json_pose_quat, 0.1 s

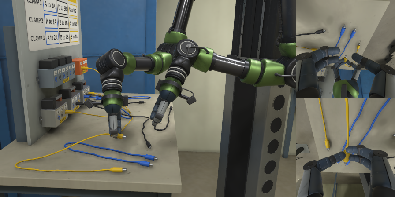R 528 59 83, -5 0 -100, -33 -94 2, 3, tips 0 -9 127, 12 9 129, -12 13 131. L 419 114 132, 33 -20 -92, 52 85 0, 26, tips 0 22 129, 12 -21 131, -12 -21 130. Base. Camera 764 797 405, -41 -88 -25, -91 43 1
{"right": {"position": [0.528, 0.059, 0.083], "rotation": [0.006, 0.985, -0.169, -0.023], "gripper": 0.003, "thumb": [0.000, -0.009, 0.127], "index": [0.012, 0.009, 0.129], "middle": [-0.012, 0.013, 0.131]}, "left": {"position": [0.419, 0.114, 0.132], "rotation": [0.192, 0.266, 0.943, -0.054], "gripper": 0.026, "thumb": [0.000, 0.022, 0.129], "index": [0.012, -0.021, 0.131], "middle": [-0.012, -0.021, 0.130]}, "base": [0.000, 0.000, 0.000]}

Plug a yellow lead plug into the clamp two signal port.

{"right": {"position": [0.522, 0.014, 0.089], "rotation": [0.074, 0.991, -0.061, 0.098], "gripper": 0.000, "thumb": [0.000, -0.001, 0.122], "index": [0.012, 0.003, 0.126], "middle": [-0.012, 0.003, 0.125]}}
